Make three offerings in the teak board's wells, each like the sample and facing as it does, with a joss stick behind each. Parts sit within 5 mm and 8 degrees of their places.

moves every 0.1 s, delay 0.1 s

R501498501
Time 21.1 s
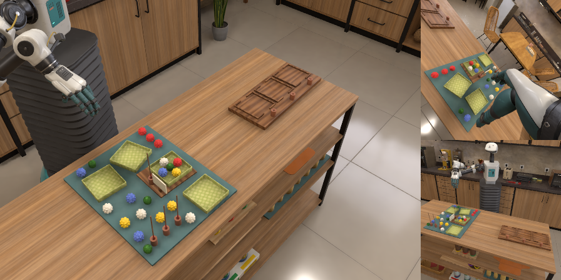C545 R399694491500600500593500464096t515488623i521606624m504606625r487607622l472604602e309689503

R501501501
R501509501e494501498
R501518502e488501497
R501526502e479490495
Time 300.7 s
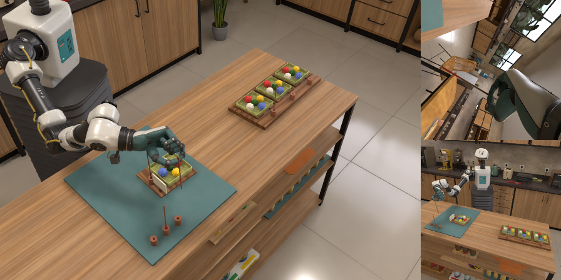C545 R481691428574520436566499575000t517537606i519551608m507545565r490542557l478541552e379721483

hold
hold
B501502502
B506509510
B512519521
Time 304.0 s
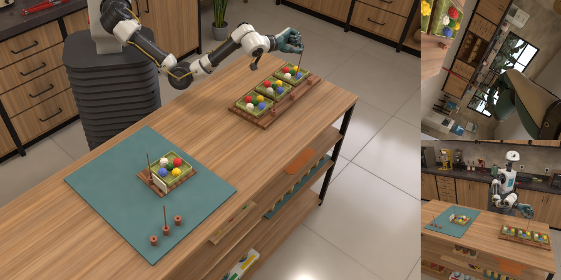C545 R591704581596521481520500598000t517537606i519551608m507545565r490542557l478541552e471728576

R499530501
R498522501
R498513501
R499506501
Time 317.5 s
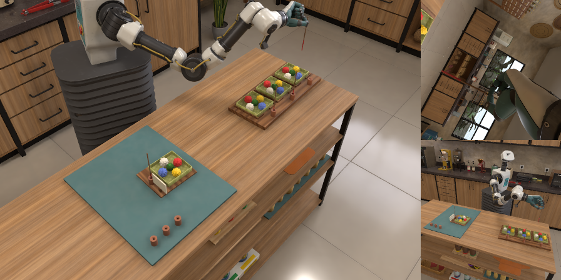C545 R595683602597521507493500600000t518538606i520551608m506545565r490541558l478542552e485714572

hold
hold
hold
hold
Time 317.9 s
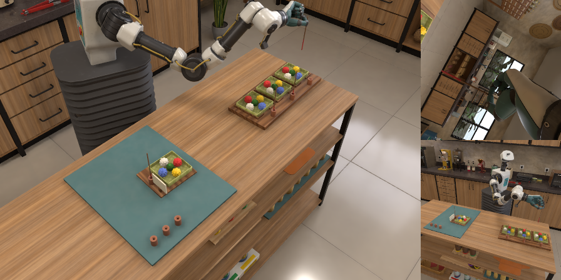C545 R595682601597521507493499600000t518538606i520551608m506545565r490541558l478542552e485714573

hold
hold
hold
R506499503500503500500
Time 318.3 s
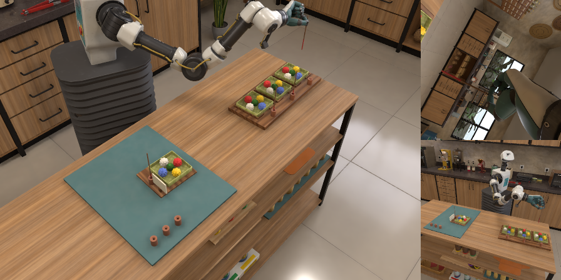C545 R595683602597521507493499600000t518538607i520551608m506545565r490541558l478542552e485714573

R516500507500507500500
R526503513500511500500
R532507515499514499500
R533517515499514499500
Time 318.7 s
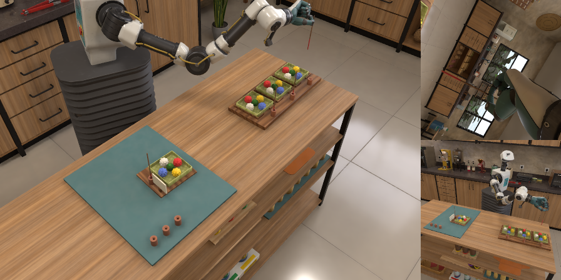C545 R603684605598521496504499600000t518538606i520551608m506545565r490541558l478542552e488713581

R530529513500513500500
R518542508500509500500
R506550503
R499552499
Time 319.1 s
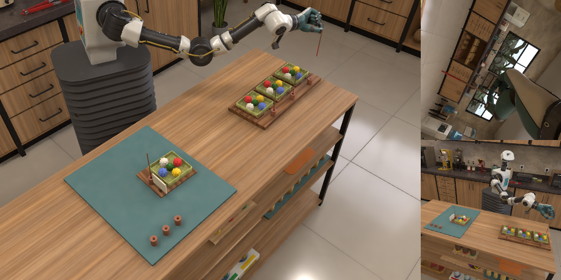C545 R614698608596521482519500598000t518538606i520551608m506545565r490541558l478542552e490711595

R498544500
R498536501
R498526502
R498514501
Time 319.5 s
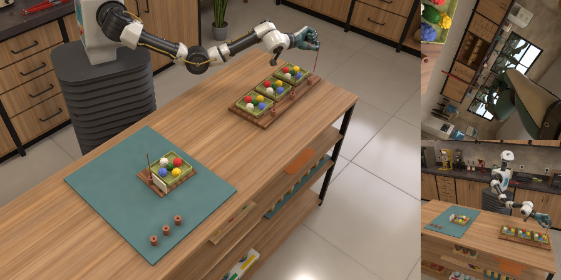C545 R614716608596521481519500598000t518538606i520551608m506545565r490541558l478542552e486720593

R498507500
hold
hold
R498497501
